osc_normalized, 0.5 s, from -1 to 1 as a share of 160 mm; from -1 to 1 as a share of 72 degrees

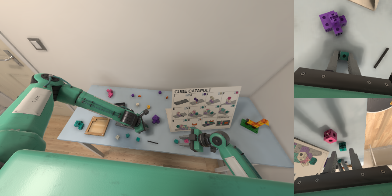R 365 -177 822, 12 67 -73, -99 16 -2, 32. L 444 48 797, 20 -46 -86, -93 -37 -1, 24. Base. Head 6 50. Camera 130 8 1488, 64 7 -77, 11 -99 0

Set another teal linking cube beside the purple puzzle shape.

[0.002, 0.009, 0.013, -0.006, -0.010, 0.007, 0.42, 0.000, 0.012, 0.017, 0.000, 0.000, 0.000, 0.31, 0.000, 0.000, 0.000, 0.000, 0.000]
